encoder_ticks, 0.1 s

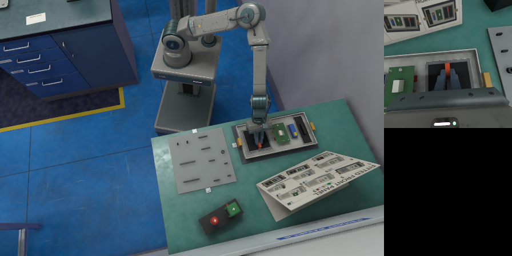R joints -92 57 -47 102 -106 -13 -23, 445 491 45, 53 23 -82, 39 -92 0, 11. Torso joints 543. Base. Camera 878 271 1176, -36 -10 -93, -19 98 -3
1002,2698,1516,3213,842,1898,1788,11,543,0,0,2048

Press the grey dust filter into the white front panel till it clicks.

1007,2699,1523,3212,848,1904,1781,0,543,0,0,2048
